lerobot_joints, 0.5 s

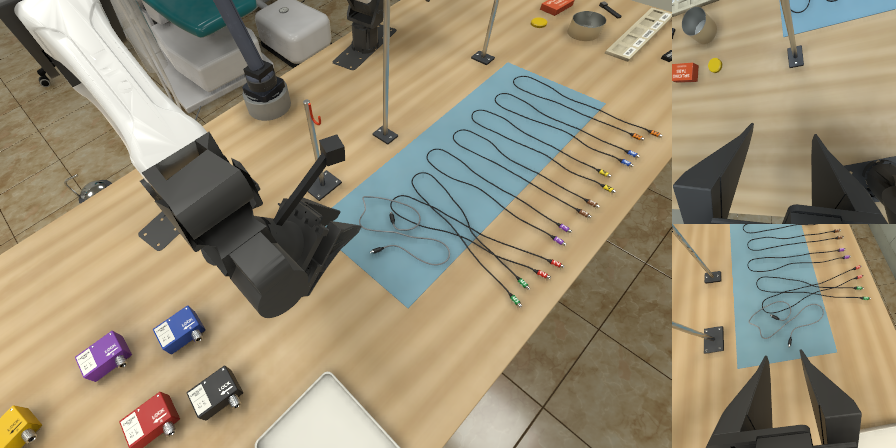R joints -12 7 112 57 52 87, 390 -225 124, 19 59 -78, 98 -17 11, 40. L joints -86 -31 138 67 61 65, 186 430 112, 49 5 -87, -43 -86 -29, 75. Camera 596 -446 568, -40 39 -83, 80 60 -10
{"right_j1.pos": -11.6, "right_j2.pos": 6.6, "right_j3.pos": 111.7, "right_j4.pos": 56.8, "right_j5.pos": 51.6, "right_j6.pos": 87.4, "right_grip.pos": 53, "left_j1.pos": -86.3, "left_j2.pos": -30.6, "left_j3.pos": 137.9, "left_j4.pos": 67.3, "left_j5.pos": 61.2, "left_j6.pos": 65.1, "left_grip.pos": 100}

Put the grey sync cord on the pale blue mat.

{"right_j1.pos": -14.5, "right_j2.pos": 6.0, "right_j3.pos": 107.4, "right_j4.pos": 67.8, "right_j5.pos": 50.9, "right_j6.pos": 82.5, "right_grip.pos": 53, "left_j1.pos": -86.3, "left_j2.pos": -30.6, "left_j3.pos": 137.9, "left_j4.pos": 67.3, "left_j5.pos": 61.2, "left_j6.pos": 65.1, "left_grip.pos": 100}
